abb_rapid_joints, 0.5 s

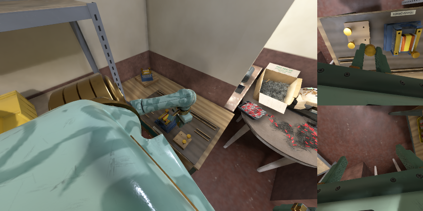R joints 78 47 -94 118 106 -100 103, 371 -187 1086, 0 -1 -100, 0 100 -1, 110. L joints 9 40 -17 116 92 -135 77, 343 310 1003, 0 0 -100, 5 100 0, 23. Torso joints 511. Base. Head 60 48. Camera 63 68 1547, 34 58 -74, 86 -51 0
T_ROB_R: MoveAbsJ [78.4,46.9,-93.5,118.3,106.4,-100.0,103.3], vmax, fine, tool0;
T_ROB_R: g_MoveTo 110.0;
T_ROB_L: MoveAbsJ [8.6,39.5,-16.7,116.1,91.8,-134.6,77.0], vmax, fine, tool0;
T_ROB_L: g_MoveTo 23.3;
Set_torso [511.0];
Set_base [0.0,0.0,0.0];
Set_head [59.6,47.8];

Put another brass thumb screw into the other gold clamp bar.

T_ROB_R: MoveAbsJ [78.5,46.9,-93.5,118.3,106.4,-100.0,103.3], vmax, fine, tool0;
T_ROB_L: MoveAbsJ [11.5,42.9,-11.5,106.6,93.0,-131.0,118.8], vmax, fine, tool0;
T_ROB_L: g_MoveTo 0.1;
Set_base [-0.1,-0.2,0.0];
Set_head [59.5,47.8];
